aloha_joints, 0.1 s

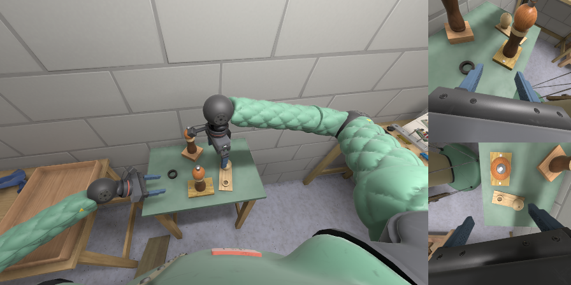R joints 63 40 -72 137 75 -104 166, 494 -77 296, 0 0 -100, 97 26 0, 110. L joints -2 63 -34 134 -109 35 -31, 478 177 142, 28 -77 -57, -94 -34 0, 65. Torso joints 884. Head -9 49. Camera 137 -10 789, 64 -10 -76, -15 -99 0
[-0.028, 1.108, -0.589, 2.335, -1.895, 0.604, -0.540, 0.59, 1.092, 0.704, -1.262, 2.388, 1.303, -1.816, 2.902, 1.00, 0.884, -0.153, 0.862]

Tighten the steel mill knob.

[-0.028, 1.110, -0.589, 2.331, -1.885, 0.601, -0.547, 0.59, 1.097, 0.722, -1.259, 2.391, 1.314, -1.816, 2.890, 1.00, 0.884, -0.153, 0.862]
